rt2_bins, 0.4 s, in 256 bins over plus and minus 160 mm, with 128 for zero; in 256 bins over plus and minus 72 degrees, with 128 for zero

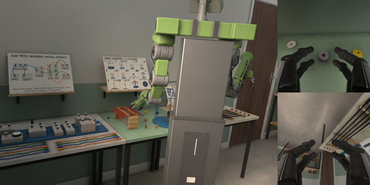R 428 -519 379, 35 -31 -88, 53 84 -9, 39, tips 18 -28 147, 18 27 146, -18 27 146, -18 -27 146. L 658 336 65, 69 33 -65, 43 -90 1, 50, tips 19 33 147, 18 -33 147, -18 -33 147, -18 33 147. Base. Camera -1236 337 639, 98 -1 -22, 0 -100 7

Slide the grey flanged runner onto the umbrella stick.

0 128 128 128 128 128 128 175 128 128 128 128 128 128 128 128 128 128 128 128 128 127 127 128 128 128 155 128 128 128 128 128 128 128 128 128 128 128 128 128 128 128
